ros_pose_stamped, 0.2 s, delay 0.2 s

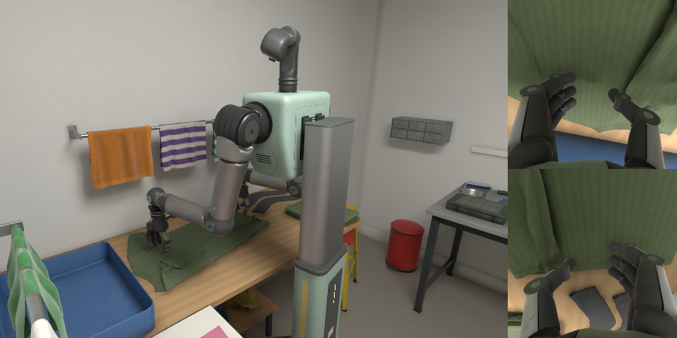R 492 -255 830, 3 0 -100, 100 0 3, 49, tips 0 -34 145, 23 33 147, 0 33 147, -23 33 147. L 527 237 829, 3 0 -100, -100 0 -3, 49, tips 0 34 145, 23 -33 147, 0 -33 146, -23 -33 147. Base. Camera -517 906 1550, 59 -75 -30, -78 -62 1
right_pose: {position: {x: 0.4921, y: -0.2546, z: 0.8300}, orientation: {x: 0.707, y: 0.708, z: 0.010, w: 0.008}}
right_gripper: {position: 0.0490}
right_thumb: {thumb_x: 0.0000, thumb_y: -0.0341, thumb_z: 0.1448}
right_index: {index_x: 0.0230, index_y: 0.0328, index_z: 0.1467}
right_middle: {middle_x: 0.0000, middle_y: 0.0325, middle_z: 0.1466}
right_ring: {ring_x: -0.0230, ring_y: 0.0328, ring_z: 0.1466}
left_pose: {position: {x: 0.5275, y: 0.2375, z: 0.8291}, orientation: {x: -0.707, y: 0.707, z: -0.010, w: 0.009}}
left_gripper: {position: 0.0490}
left_thumb: {thumb_x: 0.0000, thumb_y: 0.0341, thumb_z: 0.1451}
left_index: {index_x: 0.0230, index_y: -0.0326, index_z: 0.1466}
left_middle: {middle_x: 0.0000, middle_y: -0.0326, middle_z: 0.1465}
left_ring: {ring_x: -0.0230, ring_y: -0.0328, ring_z: 0.1467}
base: {forward: 0.0000, left: 0.0000, turn_left: 0.000}

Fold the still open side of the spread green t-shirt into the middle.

right_pose: {position: {x: 0.5048, y: -0.2533, z: 0.8574}, orientation: {x: 0.707, y: 0.708, z: 0.010, w: 0.008}}
right_gripper: {position: 0.0495}
right_thumb: {thumb_x: 0.0000, thumb_y: -0.0345, thumb_z: 0.1449}
right_index: {index_x: 0.0230, index_y: 0.0322, index_z: 0.1467}
right_middle: {middle_x: 0.0000, middle_y: 0.0322, middle_z: 0.1466}
right_ring: {ring_x: -0.0230, ring_y: 0.0327, ring_z: 0.1465}
left_pose: {position: {x: 0.5436, y: 0.2376, z: 0.8660}, orientation: {x: -0.707, y: 0.707, z: -0.011, w: 0.009}}
left_thumb: {thumb_x: 0.0000, thumb_y: 0.0338, thumb_z: 0.1451}
left_index: {index_x: 0.0230, index_y: -0.0323, index_z: 0.1466}
left_middle: {middle_x: 0.0000, middle_y: -0.0328, middle_z: 0.1465}
left_ring: {ring_x: -0.0230, ring_y: -0.0331, ring_z: 0.1467}
base: {forward: -0.0001, left: 0.0000, turn_left: 0.000}
